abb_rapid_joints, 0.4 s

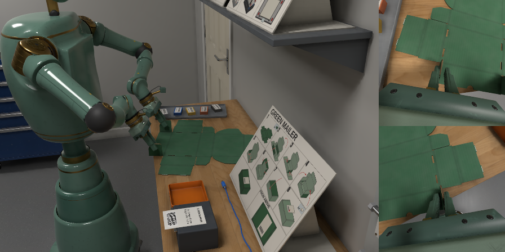R joints 62 29 -105 117 52 -104 -44, 382 -99 50, 52 -5 -85, -6 -100 2, 13. L joints 62 35 -104 118 46 -92 -57, 396 112 51, 52 -4 -85, -7 -100 1, 13. Torso joints 429. Base. Camera 641 -1318 735, -8 89 -44, 100 7 -5
T_ROB_R: MoveAbsJ [61.7,29.1,-104.8,117.5,52.4,-103.9,-43.5], vmax, fine, tool0;
T_ROB_R: g_MoveTo 12.5;
T_ROB_L: MoveAbsJ [62.3,34.7,-103.9,118.2,46.2,-91.9,-57.4], vmax, fine, tool0;
T_ROB_L: g_MoveTo 12.7;
Set_torso [429.4];
Set_base [0.0,0.0,0.0];

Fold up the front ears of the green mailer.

T_ROB_R: MoveAbsJ [61.7,29.1,-104.8,117.3,52.4,-103.8,-43.6], vmax, fine, tool0;
T_ROB_R: g_MoveTo 0.0;
T_ROB_L: MoveAbsJ [62.3,34.7,-103.9,118.0,46.1,-91.8,-57.5], vmax, fine, tool0;
T_ROB_L: g_MoveTo 0.0;
Set_base [0.0,0.1,0.0];
